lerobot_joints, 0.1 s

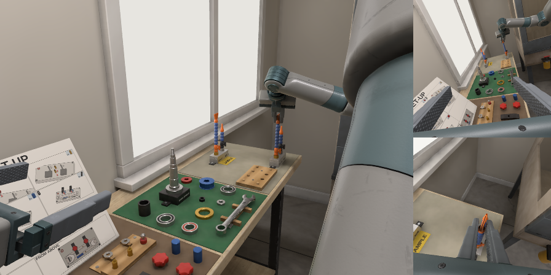R joints 31 40 -27 98 4 -103 80, 651 -542 201, 30 -64 -71, -91 -42 -1, 15. L joints -13 41 34 110 -63 80 -74, 452 398 329, 46 -86 -22, -88 -42 -19, 128. Torso joints 918. Base. Camera 37 540 525, 65 -69 -31, -73 -68 -1
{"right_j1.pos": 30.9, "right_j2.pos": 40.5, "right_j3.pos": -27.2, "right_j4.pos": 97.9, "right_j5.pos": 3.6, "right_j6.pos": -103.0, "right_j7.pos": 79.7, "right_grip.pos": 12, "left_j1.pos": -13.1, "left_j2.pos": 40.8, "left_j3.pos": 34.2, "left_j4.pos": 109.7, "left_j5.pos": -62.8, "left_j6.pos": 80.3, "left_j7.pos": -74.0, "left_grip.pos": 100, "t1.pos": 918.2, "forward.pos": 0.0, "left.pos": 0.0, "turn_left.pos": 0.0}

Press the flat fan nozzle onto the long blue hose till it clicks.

{"right_j1.pos": 30.6, "right_j2.pos": 39.9, "right_j3.pos": -28.0, "right_j4.pos": 95.5, "right_j5.pos": 3.6, "right_j6.pos": -101.4, "right_j7.pos": 79.8, "right_grip.pos": 0, "left_j1.pos": -12.8, "left_j2.pos": 40.9, "left_j3.pos": 33.8, "left_j4.pos": 109.7, "left_j5.pos": -63.0, "left_j6.pos": 80.1, "left_j7.pos": -73.8, "left_grip.pos": 100, "t1.pos": 917.5, "forward.pos": -0.1, "left.pos": 0.1, "turn_left.pos": 0.0}
